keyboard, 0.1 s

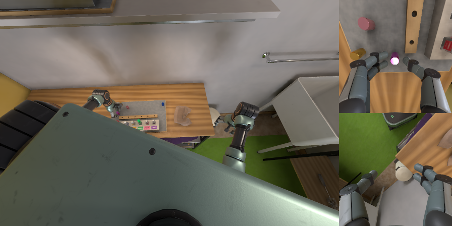R 342 702 234, 0 100 0, -76 0 65, 80, tips 0 -49 146, 12 48 146, -12 48 146. L -405 822 397, 0 100 0, -2 0 -100, 32, tips 0 25 146, 12 -24 146, -12 -24 146. Base. Head 22 64. Camera 865, 0 90 43, 100 0 0

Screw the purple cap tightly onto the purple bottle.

L> x1 thumb 0 -3 0 index 0 1 0 middle 0 3 0
